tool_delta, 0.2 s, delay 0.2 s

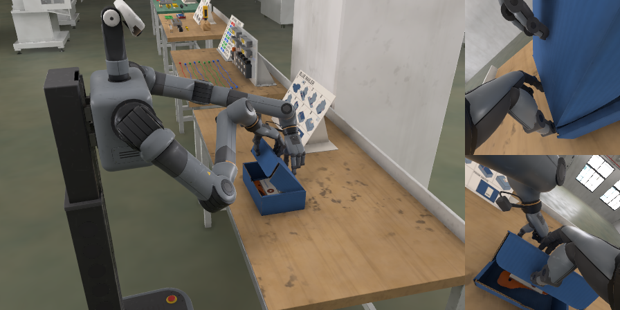R 123 732 1422, 0 100 10, 97 -3 23, 53, tips 17 12 124, 27 81 124, 6 82 125, -16 81 121. L 226 844 1484, -1 100 -1, -32 0 95, 49, tips 17 -2 124, 28 -90 125, 6 -44 74, -13 -41 66. Base. Camera 907, 0 46 89, 100 1 0

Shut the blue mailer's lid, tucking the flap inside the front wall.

R497488529483500500487t501502499i500500500m500500500r500500500 L499500500500500500499t500500500i500500500r500500500 B500500500
